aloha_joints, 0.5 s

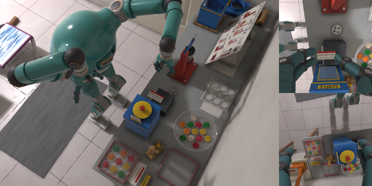R joints 23 142 40 88 -35 114 128, 336 -283 448, 0 0 -100, 0 100 0, 126, tips 0 -75 146, 12 74 147, -12 74 147. L joints 132 56 -80 93 -67 96 67, 495 85 242, 0 0 -100, 100 0 0, 36, tips 0 27 145, 12 -26 147, -12 -26 147. Torso joints 396. Base. Camera 837 -546 1440, -28 34 -90, 80 60 -2
[2.311, 0.971, -1.388, 1.623, -1.172, 1.676, 1.176, 0.28, 0.000, 0.027, 0.145, 0.012, -0.026, 0.147, -0.012, -0.026, 0.147, 0.410, 2.471, 0.698, 1.537, -0.605, 1.990, 2.230, 1.00, 0.000, -0.075, 0.146, 0.012, 0.074, 0.147, -0.012, 0.074, 0.147, 0.396, 0.000, 0.000, 0.000]

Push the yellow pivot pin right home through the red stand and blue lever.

[2.310, 0.971, -1.389, 1.621, -1.172, 1.677, 1.175, 0.28, 0.000, 0.027, 0.145, 0.012, -0.026, 0.147, -0.012, -0.026, 0.147, 0.409, 2.472, 0.698, 1.536, -0.605, 1.988, 2.230, 1.00, 0.000, -0.075, 0.146, 0.012, 0.074, 0.147, -0.012, 0.074, 0.147, 0.396, 0.023, -0.086, 0.121]
